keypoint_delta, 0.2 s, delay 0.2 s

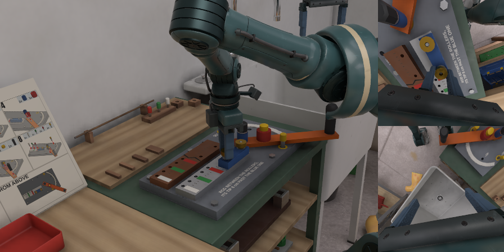R 375 317 1302, 0 100 0, -97 0 -26, 110. L 68 523 967, 1 100 1, 27 0 -96, 27. Base. Camera 581, -2 42 91, 100 5 0

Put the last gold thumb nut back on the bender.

R500500500 L501501498473500531524500471 B500500500
